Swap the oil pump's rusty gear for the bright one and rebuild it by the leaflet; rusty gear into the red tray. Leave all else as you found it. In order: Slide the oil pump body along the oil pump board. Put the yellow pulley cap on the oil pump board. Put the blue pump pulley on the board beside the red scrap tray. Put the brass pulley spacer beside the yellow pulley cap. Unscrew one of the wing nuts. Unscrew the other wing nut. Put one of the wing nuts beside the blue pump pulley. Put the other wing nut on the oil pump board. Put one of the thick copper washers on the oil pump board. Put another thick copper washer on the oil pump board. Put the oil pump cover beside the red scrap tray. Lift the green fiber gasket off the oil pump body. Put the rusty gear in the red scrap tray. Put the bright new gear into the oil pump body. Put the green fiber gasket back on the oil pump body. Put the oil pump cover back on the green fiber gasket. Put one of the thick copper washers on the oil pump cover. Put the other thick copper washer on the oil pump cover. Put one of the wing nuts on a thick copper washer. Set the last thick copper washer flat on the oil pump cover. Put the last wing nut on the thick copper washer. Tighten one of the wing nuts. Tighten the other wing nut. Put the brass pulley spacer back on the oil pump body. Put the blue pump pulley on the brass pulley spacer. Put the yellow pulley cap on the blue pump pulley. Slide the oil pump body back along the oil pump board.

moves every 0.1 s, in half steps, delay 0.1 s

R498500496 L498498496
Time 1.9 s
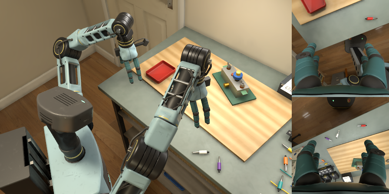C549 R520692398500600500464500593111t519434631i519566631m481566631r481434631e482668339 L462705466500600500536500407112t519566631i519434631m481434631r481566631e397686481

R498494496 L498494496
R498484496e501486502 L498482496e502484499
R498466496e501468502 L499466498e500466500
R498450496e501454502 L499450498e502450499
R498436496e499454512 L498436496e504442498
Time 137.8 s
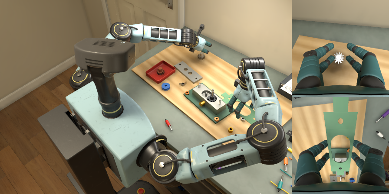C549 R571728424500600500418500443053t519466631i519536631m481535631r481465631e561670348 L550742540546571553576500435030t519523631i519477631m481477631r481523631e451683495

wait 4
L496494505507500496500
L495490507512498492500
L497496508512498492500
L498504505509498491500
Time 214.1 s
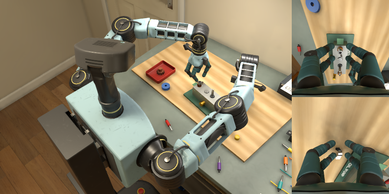C549 R580754457499600500445499416021t519481631i519519631m481519631r481481631e548688388 L534730477500600500582500558026t519521631i519478631m481478631r481522631e458673488

hold
hold
Rt500505500i500495500m500495500r500505500
hold
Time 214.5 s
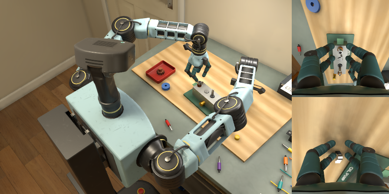C549 R580757457499600500445499416021t519481631i519518631m481519631r481481631e548690388 L534730477500600500582500558026t519521631i519478631m481478631r481522631e458673488

Rt500505500i500494500m500495500r500505500
Rt500505500i500494500m500495500r500505500
Rt500505500i500494500m500495500r500505500
Rt500505500i500494500m500498500r500505500
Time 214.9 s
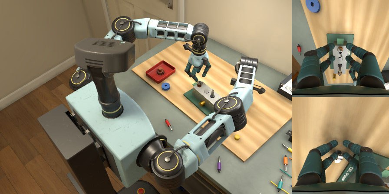C549 R580757457500600500445499416009t519487631i519513631m481514631r481486631e548690388 L534730477500600500582500558026t519521631i519478631m481478631r481522631e458673488

Rt500505500i500494500m500500499r500500499
Rt500505500i500495500m500500499r500500499
R496498497t500501499i500497498m500495498r500505498
R498490496t500503498i500493496m500490497r500511497
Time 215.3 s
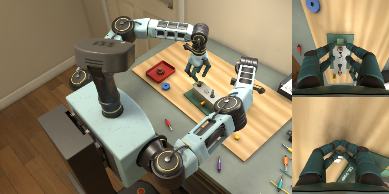C549 R580757457500600500445499416000t519493631i519507632m481514631r481487631e548690388 L534730477500600500582500558026t519521631i519478631m481478631r481522631e458673488

R498478496t500501498i500496497m500493498r500508498
R498462496
R496452497r500506498
R495454496i500497499
